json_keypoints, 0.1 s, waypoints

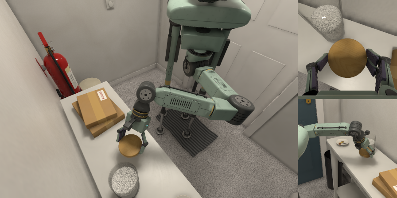R 708 -275 96, 47 -20 -86, -40 -92 0, 98. Camera 963 -165 682, -67 -9 -74, -15 99 1
{"arm": {"points": [651.3, -250.9, 199.5, 730.9, -220.5, 96.5, 684.3, -328.7, 96.0]}}

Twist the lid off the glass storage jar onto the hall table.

{"arm": {"points": [650.8, -250.8, 171.9, 728.2, -224.4, 68.6, 686.0, -324.4, 68.6]}}
